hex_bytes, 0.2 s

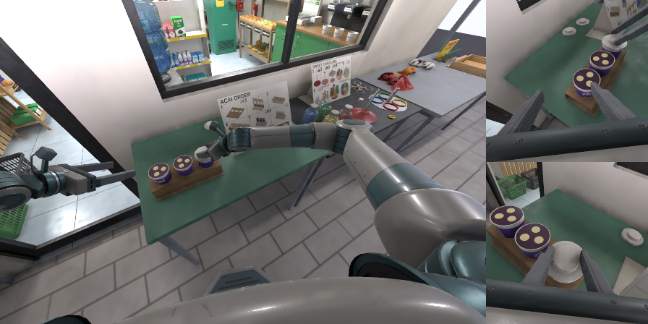R -176 532 506, -66 63 40, 52 -1 86, 53. L -449 475 357, 28 64 72, 93 0 -36, 97. Base. Head -10 50. Camera 672, 0 77 64, 100 0 0

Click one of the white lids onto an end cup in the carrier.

7B880884D800800800AA68008008008008008003D4800800800800800
